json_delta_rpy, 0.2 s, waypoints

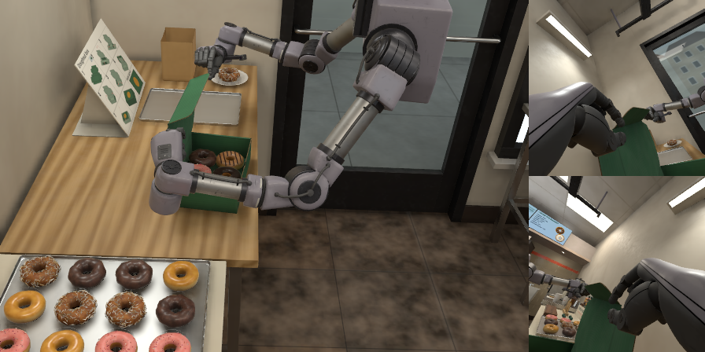R 540 -204 1106, -1 90 -43, 24 42 88, 0, tips 14 35 122, 21 56 124, 5 45 63, -12 42 57, -28 39 52. L 535 213 1107, 1 -90 -43, -25 41 -88, 0, tips 14 -36 123, 21 -59 125, 5 -44 67, -12 -41 59, -27 -38 54. Base. Camera 219 1504 1922, 6 -82 -57, -99 -11 5

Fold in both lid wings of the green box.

{"right": {"position": {"x": 3.8, "y": -21.3, "z": -4.7}, "rotation": {"roll": -3.0, "pitch": -8.2, "yaw": -0.3}, "grip": 0.09, "thumb": {"thumb_x": 0.9, "thumb_y": -6.2, "thumb_z": 1.8}, "index": {"index_x": 0.8, "index_y": 6.7, "index_z": 1.1}, "middle": {"middle_x": 0.0, "middle_y": -1.0, "middle_z": 8.0}, "ring": {"ring_x": 0.0, "ring_y": -2.0, "ring_z": 7.0}, "little": {"little_x": 1.0, "little_y": -2.0, "little_z": 6.0}}, "left": {"position": {"x": 2.8, "y": 20.8, "z": -4.6}, "rotation": {"roll": 2.9, "pitch": -8.5, "yaw": 0.3}, "grip": 0.06, "thumb": {"thumb_x": 1.0, "thumb_y": 4.0, "thumb_z": 1.0}, "index": {"index_x": 0.0, "index_y": -3.0, "index_z": 1.0}, "middle": {"middle_x": 0.0, "middle_y": 0.0, "middle_z": 6.0}, "ring": {"ring_x": -0.1, "ring_y": 1.1, "ring_z": 5.4}, "little": {"little_x": -0.2, "little_y": 0.4, "little_z": 4.1}}, "base": {"forward": -0.1, "left": 0.3, "turn_left": 0.0}}
